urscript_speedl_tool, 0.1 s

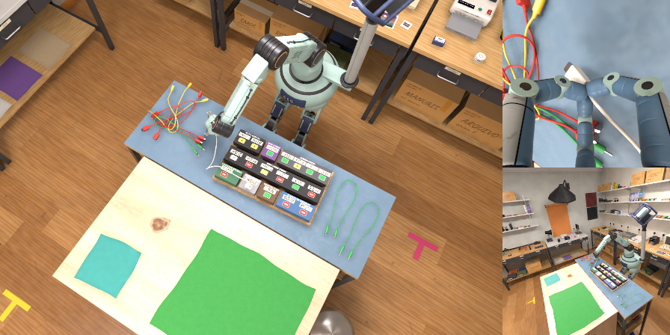R -153 1580 870, -26 82 51, 37 57 -73, 1, tips 0 -7 130, 9 3 132, -9 3 132. Base. Camera 1626, 2 92 38, 100 -2 0

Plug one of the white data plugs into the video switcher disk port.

speedl(in_tool([-0.005, -0.040, -0.146, -0.28, -0.39, 0.32]), a=5)
rq_move(255)
set_thumb([0.000, 0.000, 0.000])
set_index([0.000, 0.000, 0.000])
set_middle([0.000, 0.000, 0.000])
set_base([0.000, 0.000, 0.00])
